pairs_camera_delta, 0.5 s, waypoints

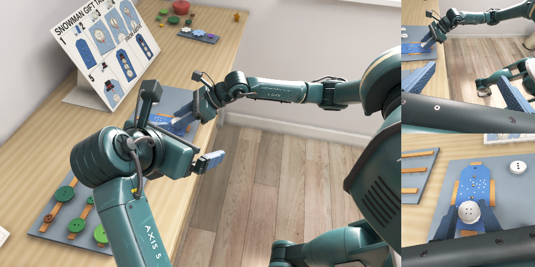R -67 -42 1005, -80 44 40, -2 -68 73, 39. L -20 15 578, 44 -7 89, 83 41 -38, 110. Base. Camera 707, 3 -72 -69

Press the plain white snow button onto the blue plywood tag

R: position x=-1 y=+12 z=+11 rotation rx=+0.3 ry=+0.1 rz=+0.5 grip=-11 | L: position x=+0 y=+0 z=+0 | base forward=+0 left=+0 turn_left=+0.0
